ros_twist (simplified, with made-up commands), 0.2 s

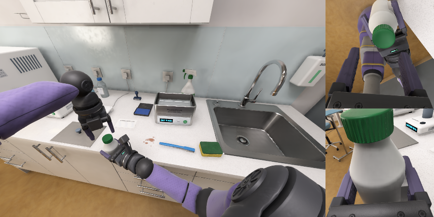R 443 -25 100, 90 44 0, 44 -90 0, 53. L 422 -25 209, 0 0 -100, -8 -100 0, 53. Camera 101 -51 500, 65 -46 -60, -58 -82 0

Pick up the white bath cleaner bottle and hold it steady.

right_twist: {linear: {x: -0.029, y: 0.013, z: 0.002}, angular: {x: 0.00, y: 0.00, z: 0.00}}
right_gripper: {position: 0.047}
left_twist: {linear: {x: 0.010, y: -0.003, z: -0.005}, angular: {x: 0.00, y: 0.00, z: 0.00}}
left_gripper: {position: 0.053}
